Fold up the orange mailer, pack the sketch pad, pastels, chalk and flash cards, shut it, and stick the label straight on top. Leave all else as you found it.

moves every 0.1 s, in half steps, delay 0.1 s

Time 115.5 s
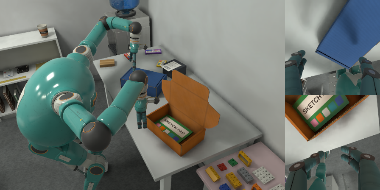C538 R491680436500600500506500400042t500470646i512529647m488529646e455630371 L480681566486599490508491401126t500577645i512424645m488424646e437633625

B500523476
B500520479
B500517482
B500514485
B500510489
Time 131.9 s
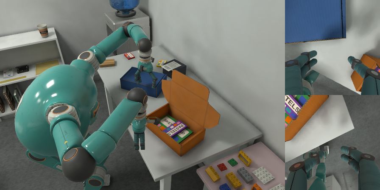C538 R491680407500600500498500400042t500470646i512529647m488529646e450630345 L498680513500600500582500442079t500549645i512452647m488452647e474629584

L530500619500490500500
L536500617502490499500
L538500616503490501500
L538500616503490501500
L536500617502490499500
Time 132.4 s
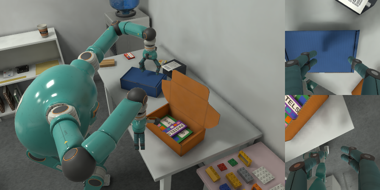C538 R491680407500600500498500400042t500470646i512529647m488529646e450630345 L506680546499600500586501450079t500549645i512452647m488452647e455633599

L538500616502490499500
L538500616502490499500
L538500616502490499500e484498505
L537500615502490499500
L538500616502490499500
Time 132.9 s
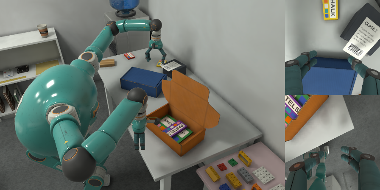C538 R491680407500600500498500400042t500470646i512529647m488529646e450630345 L517680579498600500591501458079t500549645i512452647m488452647e448634603

L538502616502490499500
L538500616502490499500
L528500582502494499500
L513500534
hold
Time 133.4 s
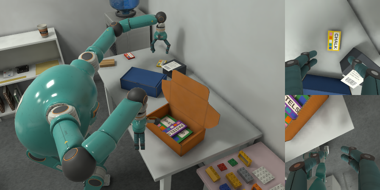C538 R491680407500600500498500400042t500470646i512529647m488529646e450630345 L526680608499600500594501466079t500549645i512452647m488452647e453636601

hold
L501506497t500499500i500501500m500501500
L502538499
L504572499
L504588499
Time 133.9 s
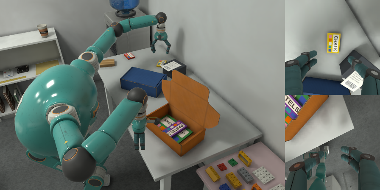C538 R491680407500600500498500400042t500470646i512529647m488529646e450630345 L526684609499600501594501466079t500548645i512453647m488452647e453636601

L503588498t500501500
L502572499t500496500i500503500m500504500e501508502
L500554500t500497500
L500534500i500502500m500502500
L499522498t500492500i500506500m500506500
